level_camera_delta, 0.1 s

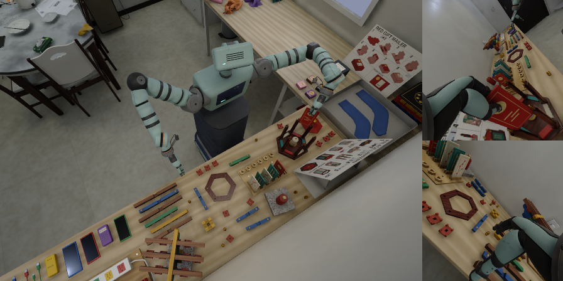R -225 1097 390, 0 100 0, 51 0 -86, 81, tips 13 -10 103, 18 89 104, 3 90 105. L 498 983 643, -5 99 -11, 52 12 84, 0, tips 13 -33 103, 18 -43 105, 3 -43 105. Base. Camera 2052, -4 90 44, 100 4 0

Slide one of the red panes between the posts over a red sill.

R500500500500500500500 L502527499501500501500t505463474i497528480m501516490 B500500500
